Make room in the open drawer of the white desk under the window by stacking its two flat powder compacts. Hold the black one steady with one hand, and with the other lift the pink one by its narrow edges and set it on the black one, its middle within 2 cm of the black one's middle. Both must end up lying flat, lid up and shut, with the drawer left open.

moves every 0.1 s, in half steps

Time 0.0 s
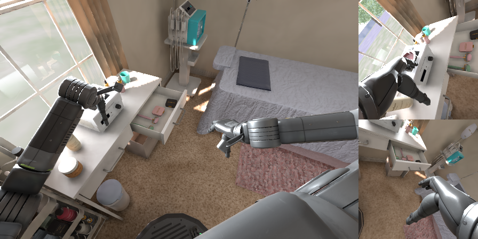C551 R536631328500600500460500591096t515488623i521606624m504606625r487607622l472604602e618552292 L422624357500600500540500409096t515512623i521394624m504394625r487393622l472396602e405601265 E476548

R498498498 L498498498
Lt507496501i500497499m500499500
Lt537474501i501491496m500491499r500496499
L500498498t557443487i503475486m500478495r499487495l497496497
Lt548419466i505470479m500462483r497472485l494491493
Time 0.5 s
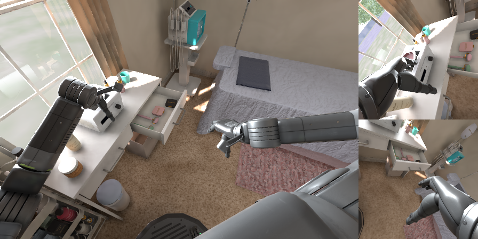C551 R536631328500600500460500591096t515488623i521606624m504606625r487607622l472604602e618552292 L422624357500600500541500409088t554486623i522384620m504382624r487387620l471395602e405601265 E476548

Lt508414454i504473478m500466480r496470480l490484486
Lt485441465i503485485m500479484r496480485l491484485
Li501495495r498491492l495493493
Lt489492497i501498497m501500499l498498497
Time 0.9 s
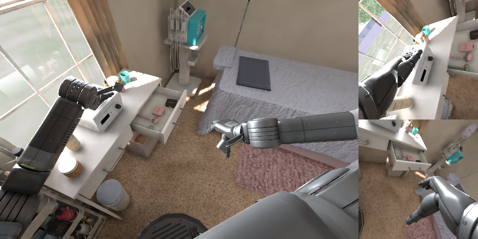C551 R536631328500600500460500591096t515488623i521606624m504606625r487607622l472604602e618552292 L423624357500600500540500409031t563401576i526360602m504348604r483357600l462380589e405601265 E476548

Lt494502506i501507506m501524517r501512510l499502501
Lt491511513i502517513m501581518r503561522l502526513
Lt484517516i502523515m501605478r506598492l511566505
Lt478517511i502517509m501577442r506584449l516576470
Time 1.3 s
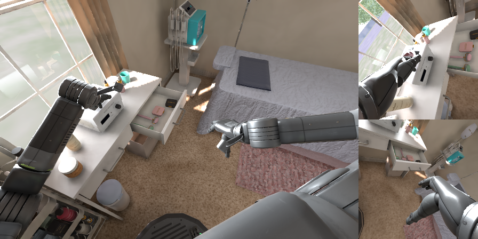C551 R536631328500600500460500591096t515488623i521606624m504606625r487607622l472604602e618552292 L423624357500600500540500409000t550409590i528380618m505433618r487424619l467416606e405601265 E476548

Lt483512506m501528447r503539440l511547450
Lt491506501i501502500l507513464
Li500500499m500499493
Lt500502500i500500499l501499495
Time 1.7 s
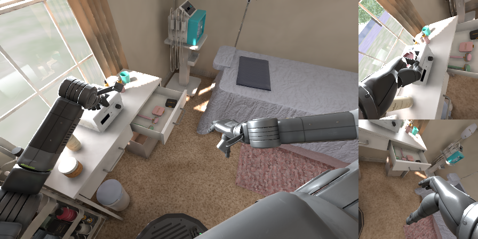C551 R536631328500600500460500591096t515488623i521606624m504606625r487607622l472604602e618552292 L423624357500600500540500409000t533421594i529393624m506460565r490463560l478464558e405601265 E476548

Rm500498500 Li500497498r500500499l501500498
Ri498500500m500481499r500489501l500498501 Lt500501500l500500498
Ri496500500m500456485r500458494l502476507 Ll500499499
Ri495500500m502446462r502437467l506446496 Ll500499499
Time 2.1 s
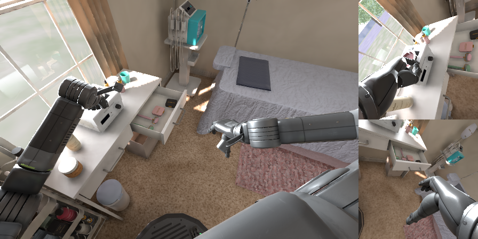C551 R536631328500600500460500591091t515488623i519605624m504582622r487588622l472596606e618552292 L423624357500600500540500409000t533422595i528394624m506460564r490463559l478463555e405601265 E476548

Rm502461457r503451448l507440468
Ri498500500m502484471l505464455
Rl501491466
Rm500499494l500501485
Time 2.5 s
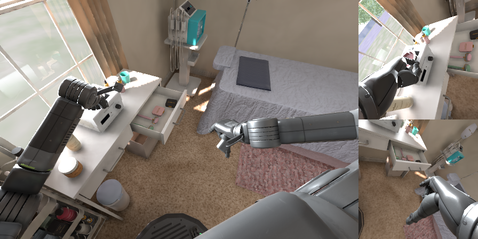C551 R536631328500600500460500591072t515488623i515605624m506544579r490539571l479538565e618552292 L423624357500600500540500409000t533422595i528394624m506460564r490463559l478463555e405601265 E476548

Ri500499500m500500495r500501495
R494500506502494500500t500505501i500496501l500500497 L514498502502504500500
R488504518504486500500i500495501 L536498508502510502500
R480508532504478500500t500505501i500495501 L564496516504518504500
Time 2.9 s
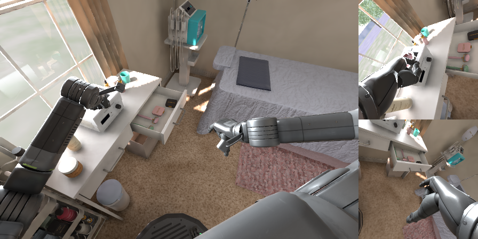C551 R536632330500600501456499590066t515492624i515601625m506544574r490540566l478539560e618554292 L426624358500600501538501407000t533422595i528394624m506460564r490463559l478463555e407601266 E476548

R474512544506472500500t500504501i500494501 L584494522506524506500
R468516550506466500500i500498500 L596494524506528508500
R466516550508464500500 L600496524506528508500
R466514550508464500500 L600496524506528508500
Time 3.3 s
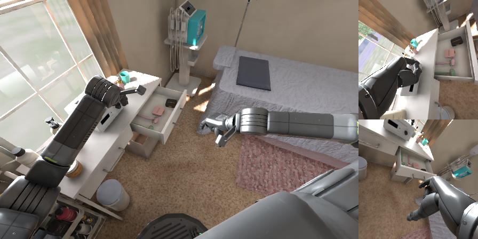C551 R530635339500600504438497578060t515496625i515597625m506544574r490540566l478539559e617568291 L443623363495600504521505402000t533422595i528394624m506460564r490463559l478463555e414601270 E476548

R468514550508464498500 L600496524506528506500
R468514550508464500500 L600494524508530506500e534474532
R468516550508464500500 L600494524508530506500e520454538
R468516552508464500500 L592494522506528506500e514442540
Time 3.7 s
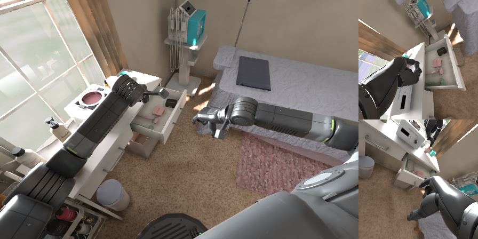C551 R524639349499600508421494561060t515496625i515598625m506544574r490540566l478539559e612579295 L463623368491599510501510401000t533422595i528394624m506460564r490463559l478463555e421596276 E476548

R466514552508464500500 L588494520506524506500e520442538
R468514550508464500500 L574494516504522504500e524448534
R468514550508464500500 L564494514504518504500e524456526
R470514550508464500500 L542496508504512502500e518470518
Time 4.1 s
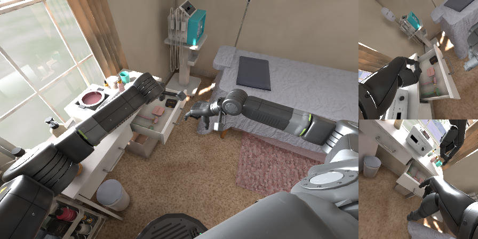C551 R517642360496599512409491540060t515496625i515598625m506544574r490540566l478539559e604586301 L478622372489598514485513402000t533422595i528394624m506460564r490463559l478463555e426586283 E476548

R470516550508464498500 L520496502
R470514548508466498500
R472512544508468500500
R476510536506472500500
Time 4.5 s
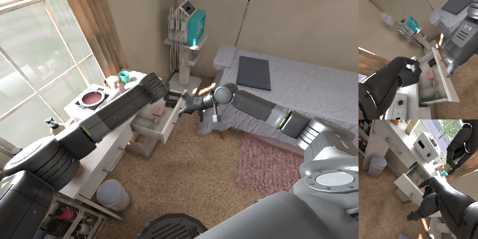C552 R512645369494599515402491520060t515496625i515598625m506544574r490540566l478539559e594592307 L481622372489598516483514402000t533422595i528394624m506460564r490463559l478463555e427584284 E476548

R480508530506476500500
R486504520504484500500
hold
R498498500
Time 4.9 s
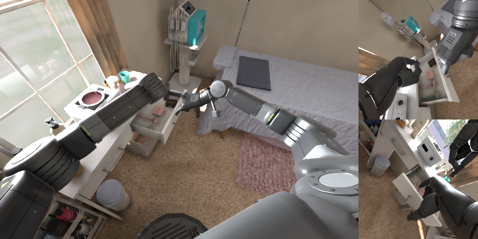C552 R509647374491598517401490505060t515496625i515598625m506544574r490540566l478539559e588594310 L481622372489598516483514402000t533422595i528394624m506460564r490463559l478463555e427584284 E476548

hold
hold
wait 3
R498496496 L498496496
hold
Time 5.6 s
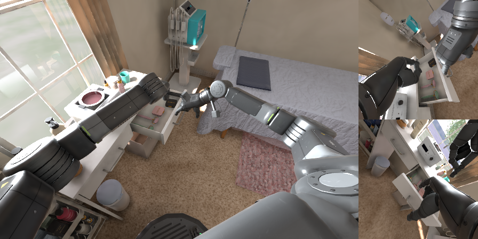C552 R509647374491598517401490505060t515496625i515598625m506544574r490540566l478539559e588594310 L481622372489598516483514402000t533422595i528394624m506460564r490463559l478463555e427584284 E476548

R500496498
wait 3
L498496498
R498496498
Re504506502 Le500506506
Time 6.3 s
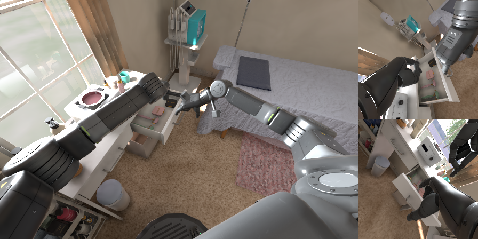C552 R509646374491598517401490506060t515496625i515598625m506544574r490540566l478539559e588594310 L481622372489598516483514402000t533422595i528394624m506460564r490463559l478463555e426584284 E476548

Re506510504 L500496496e498510508
R500496496e508514504 Le496514510
Re508514504 L500492498e496514510
R500494498e508516506 Le496516512
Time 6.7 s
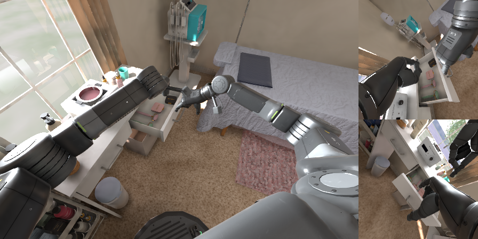C552 R510641372491598517401490505060t515496625i515598625m506544574r490540566l478539559e591592309 L482617370489598516483514402000t533422595i528394624m506460564r490463559l478463555e426581283 E476548

Re508518508 Le496520512
Re508520508 Le494522514
Re510524510 Le494524516
Re510526510 Le494526518
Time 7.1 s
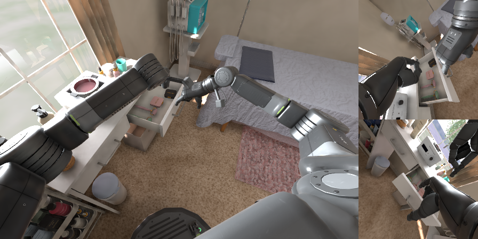C554 R511634369491598517401490506060t515496625i515598625m506544574r490540566l478539559e594588307 L483609367489598516483514402000t533422595i528394624m506460564r490463559l478463555e426578282 E476548

Re510528512 Le494528520
R500494498e510528512 L498494498e494528522
Re510530514 Le494530524
Re510530514 Le496532524
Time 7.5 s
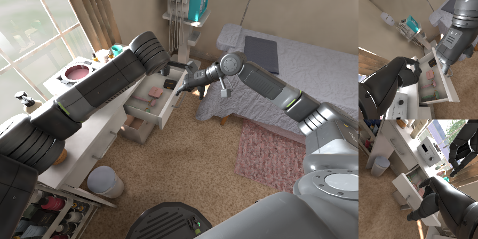C556 R514623364491598517401490506060t515496625i515598625m506544574r490540566l478539559e598583304 L486599362489598516483514402000t533422595i528394624m506460564r490463559l478463555e427574281 E476548

Re508532514 Le496532524
Re508532514 Le498530526
Re506534516 Le498530526
Re506534516 Le500530528
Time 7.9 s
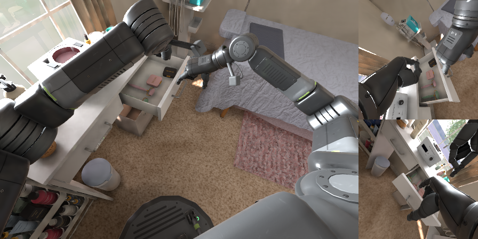C559 R517612357491598517401490506060t515496625i515598625m506544574r490540566l478539559e603578301 L489587355489598516483514402000t533422595i528394624m506460564r490463559l478463555e428569280 E476548

Re504534516 L500496496e500532528
Re504534518 Le502530528
Re502536518 Le502530528
Re502538518 Le502530528
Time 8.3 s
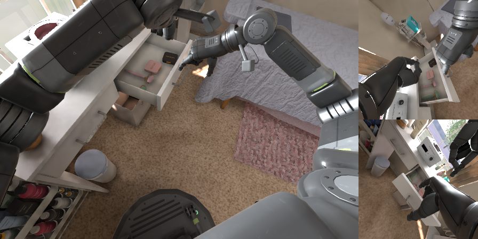C563 R521599350492598517401490506060t515496625i515598625m506544574r490540566l478539559e607572296 L492575348489598516482514403000t533422595i528394624m506460564r490463559l478463555e431563278 E476548

Re500538520 Le504528530
Re500540520 L500498498e504528530
Re498540522 Le506528530
R498498496e496542522 Le506528530
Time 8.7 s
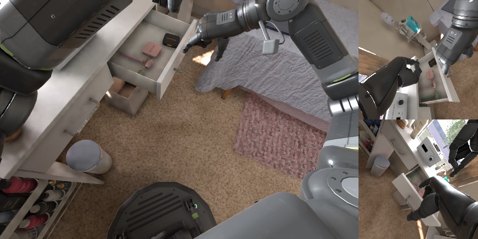C566 R524587343492598517401490507060t515496625i515598625m506544574r490540566l478539559e611568292 L496563341490598516482514403000t533422595i528394624m506460564r490463559l478463555e435557277 E476548

Re496542524 Le507528530
Re494544526 Le509528530
R500498498e492542524 L498498498e508524524
Re492536520 Le508518520
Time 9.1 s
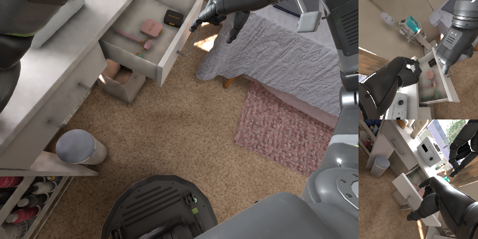C569 R529572334492598517401490508060t515496625i515598625m506544574r490540566l478539559e614561287 L501548332490598516481514403000t533422595i528394624m506460564r490463559l478463555e440547274 E476548

R500498498e492528516 L500498496e506514514
Re494526516 Le504516514
R498502498 L498502498
Re494518512 Le504512508
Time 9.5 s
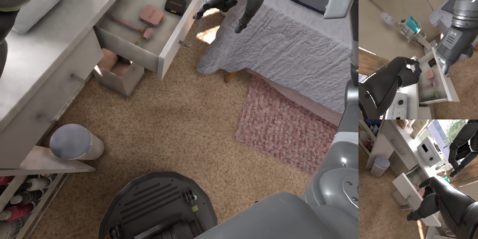C571 R531566330492598517401490509060t515496625i515598625m506544574r490540566l478539559e615559285 L502542329490598516480514403000t533422595i528394624m506460564r490463559l478463555e442542274 E476548

hold
L500502498
hold
hold
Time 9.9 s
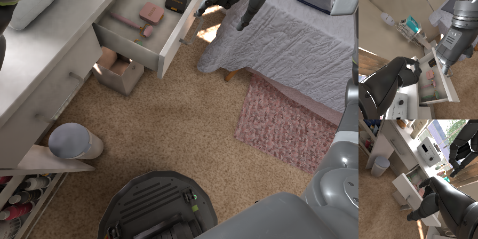C571 R531565329492598517401490509060t515496625i515598625m506544574r490540566l478539559e615558286 L503540328490598516480514403000t533422595i528394624m506460564r490463559l478463555e443542274 E476548

hold
hold
hold
E500497
E500478
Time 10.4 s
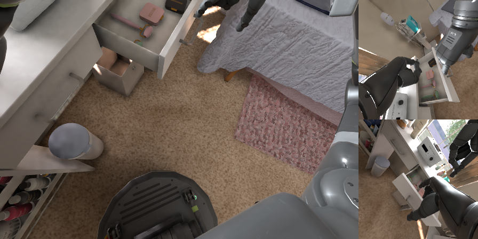C571 R531565329492598517401490509060t515496625i515598625m506544574r490540566l478539559e615559285 L503541328490598516480514403000t533422595i528394624m506460564r490463559l478463555e443542274 E476548

E500448
E500418
E500401
E500406
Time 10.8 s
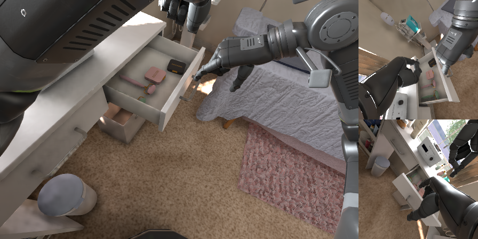C553 R533570324492598517401490510060t515496625i515598625m506544574r490540566l478539559e616564279 L505546323490598516479514403000t533422595i528394624m506460564r490463559l478463555e444547269 E476529

E500432
hold
hold
hold
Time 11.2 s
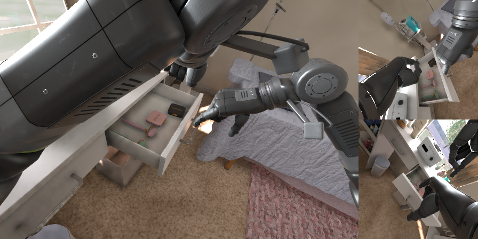C544 R533573322492598517401490510060t515496625i515598625m506544574r490540566l478539559e617567277 L505549321490598516479514403000t533422595i528394624m506460564r490463559l478463555e445550267 E476519

hold
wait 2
R490502508502490498500
R479506523504482498500
R462512540504472498500 L498498498
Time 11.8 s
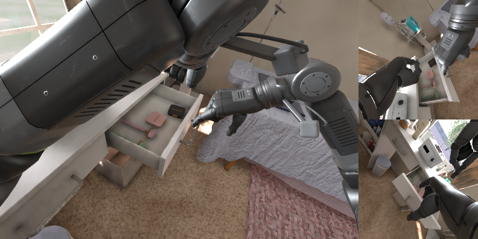C543 R532574324492598518401491504060t515496625i515598625m506544574r490540566l478539559e613569280 L505549321490598516479514403000t533422595i528394624m506460564r490463559l478463555e445550268 E476518

R452516552506468498500
R445518561506464498500
R441520567506464498500
R441522567506462500500
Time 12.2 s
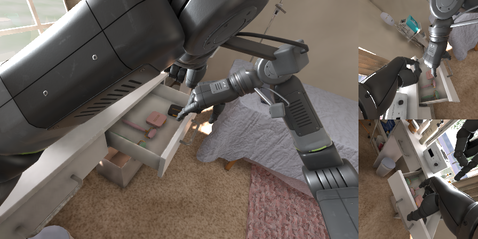C543 R521578335489598519402492481060t515496625i515598625m506544574r490540566l478539559e598574291 L505549321490598516479514403000t533422595i528394624m506460564r490463559l478463555e445550267 E476518

R443524563508462500500
R447528559508464500500
R449534557508464498500
R451542554508464500500
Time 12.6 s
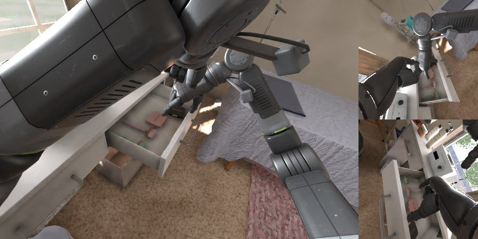C543 R510584347484597519410494457060t515496625i515598625m506544574r490540566l478539559e581574300 L506549321490598516479514403000t533422595i528394624m506460564r490463559l478463555e445550267 E476518

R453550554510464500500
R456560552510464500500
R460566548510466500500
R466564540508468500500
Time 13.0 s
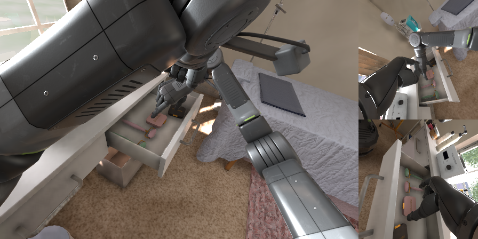C543 R501596357479596519423496436060t515496625i515598625m506544574r490540566l478539559e565572304 L506549321490598516479514403000t533422595i528394624m506460564r490463559l478463555e445550267 E476518

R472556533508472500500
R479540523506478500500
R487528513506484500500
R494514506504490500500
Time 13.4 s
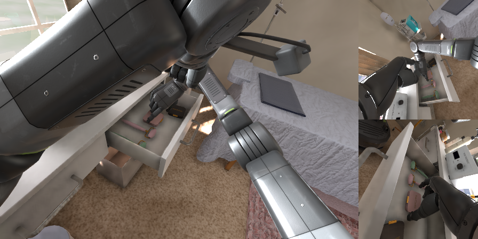C543 R497605362476595519435498424060t515496625i515598625m506544574r490540566l478539559e553569306 L506549321490598516479514403000t533422595i528394624m506460564r490463559l478463555e445550267 E476518

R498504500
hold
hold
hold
